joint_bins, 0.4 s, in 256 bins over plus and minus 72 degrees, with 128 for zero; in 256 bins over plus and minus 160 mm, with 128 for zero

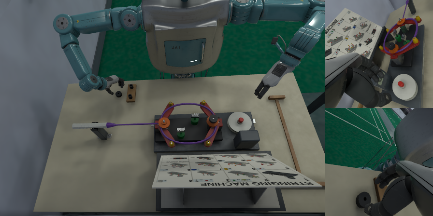R joints 38 92 -55 117 114 -81 -121, 247 -390 63, -1 1 -100, -74 67 1, 49, tips 15 15 124, 23 79 125, 6 79 126. L joints 102 85 -76 125 100 -65 -2, 427 300 265, 0 0 -100, -73 68 0, 37, tips 15 -21 124, 24 -72 125, 6 -73 125. Torso joints 248. Base. Camera 868 -49 972, -47 -8 -88, 0 100 -9

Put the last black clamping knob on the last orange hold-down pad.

128 128 128 127 128 129 126 131 128 128 128 128 128 128 128 128 128 128 128 128 128 128 128 128 98 128 128 128 128 128 128 128 128 128 128 128 128 128
